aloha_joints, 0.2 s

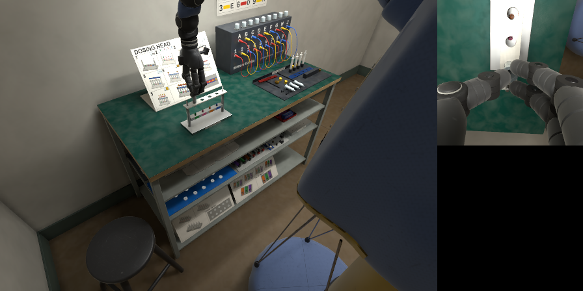R joints 120 10 -123 103 -58 23 5, 724 58 987, 0 -1 -100, -100 7 0, 0, tips 0 -11 176, 15 9 178, -15 10 178. Torso joints 672. Base. Camera 25 554 1474, 54 -49 -68, -67 -74 -1
[2.090, 0.171, -2.142, 1.796, -1.010, 0.393, 0.089, 0.00, 0.000, -0.011, 0.176, 0.015, 0.009, 0.178, -0.015, 0.010, 0.178, 0.672, 0.000, 0.000, 0.000]

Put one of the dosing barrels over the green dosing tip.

[2.074, 0.167, -2.150, 1.796, -1.000, 0.376, 0.092, 0.00, 0.000, 0.003, 0.169, 0.015, -0.002, 0.173, -0.015, -0.001, 0.173, 0.672, 0.000, 0.000, 0.000]
